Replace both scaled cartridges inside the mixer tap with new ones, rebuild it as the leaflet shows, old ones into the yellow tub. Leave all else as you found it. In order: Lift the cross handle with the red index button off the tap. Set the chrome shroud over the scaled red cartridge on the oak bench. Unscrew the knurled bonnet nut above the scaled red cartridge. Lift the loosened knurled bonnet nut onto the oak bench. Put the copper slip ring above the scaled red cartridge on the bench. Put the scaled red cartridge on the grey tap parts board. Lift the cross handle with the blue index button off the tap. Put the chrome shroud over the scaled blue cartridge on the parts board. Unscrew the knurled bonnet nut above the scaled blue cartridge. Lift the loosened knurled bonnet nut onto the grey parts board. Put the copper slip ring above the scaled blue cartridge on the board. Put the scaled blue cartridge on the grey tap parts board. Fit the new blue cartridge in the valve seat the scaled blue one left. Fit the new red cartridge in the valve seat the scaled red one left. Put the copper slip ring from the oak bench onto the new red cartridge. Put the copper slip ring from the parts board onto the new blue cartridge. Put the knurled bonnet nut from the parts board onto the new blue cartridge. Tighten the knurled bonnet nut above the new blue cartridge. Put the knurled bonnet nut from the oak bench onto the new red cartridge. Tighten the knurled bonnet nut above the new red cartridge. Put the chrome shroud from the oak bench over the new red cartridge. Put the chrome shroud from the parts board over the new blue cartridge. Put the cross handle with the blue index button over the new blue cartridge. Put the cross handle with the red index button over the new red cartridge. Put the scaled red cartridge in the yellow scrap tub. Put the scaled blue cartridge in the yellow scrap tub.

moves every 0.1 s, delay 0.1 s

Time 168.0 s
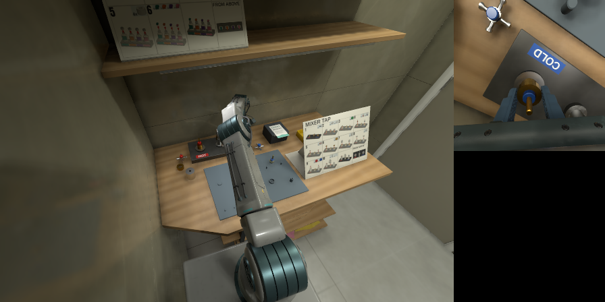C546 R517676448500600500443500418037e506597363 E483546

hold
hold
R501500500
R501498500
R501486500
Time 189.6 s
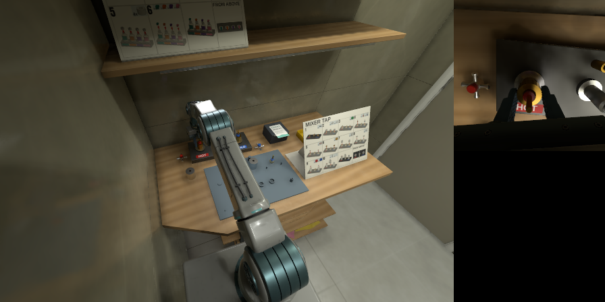C546 R462676432500600500596500526037e489585354 E483546

R500501501500560499500
R500501502500560499500
R501501502500560500500
R501501502500560499500
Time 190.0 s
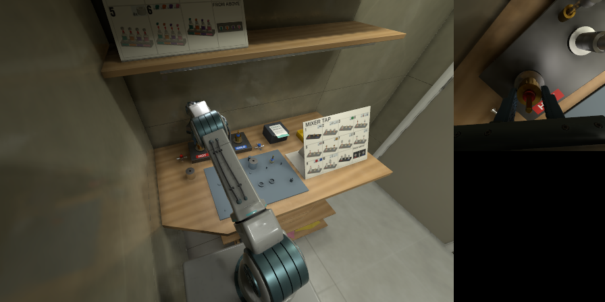C546 R462676432500600500585500447037e485586353 E483546

R501501501500560499500
R501501501500560499500
R501501501500559499500
R501500501500558499500
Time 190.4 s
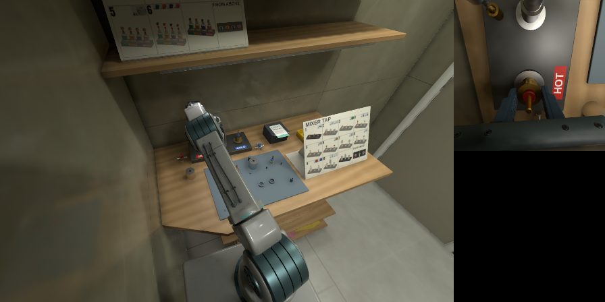C546 R462676432500600500518500402037e481587351 E483546

R501500501500555500500
R501500501500543500500e491506497
R501500501500530500517
R501500500499516500500
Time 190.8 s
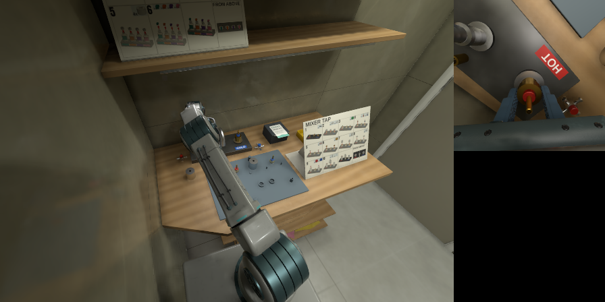C546 R462676432500600500453500412037e478589350 E483546

hold
hold
R500500500
hold
hold
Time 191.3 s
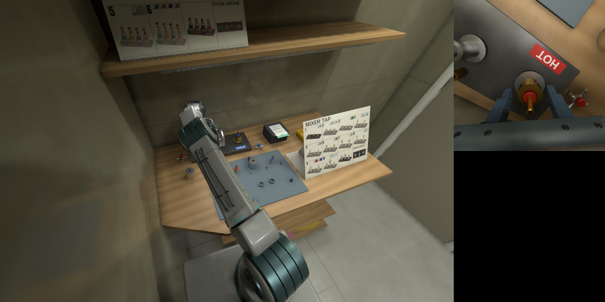C546 R462676432500600500445499417054e478590350 E483546

R500500500500488500500
R500500499501475500500
R501500500501459500500
R501500499500449500500
